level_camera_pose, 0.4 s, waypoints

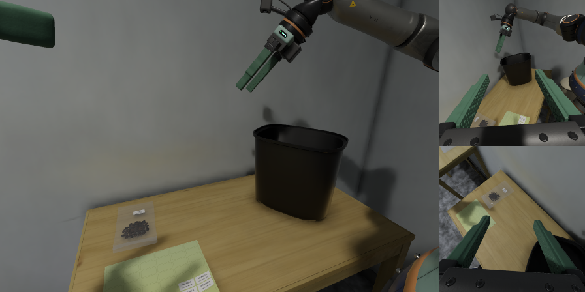R 65 64 567, -63 77 10, 37 18 91, 76. L -138 -23 167, 61 17 77, 76 13 -63, 80. Camera 433, -1 36 93, 100 2 0
R516516392437577510537518591076 L466494292561517577576513437080

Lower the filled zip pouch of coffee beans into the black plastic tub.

R496531390451585521559515579076
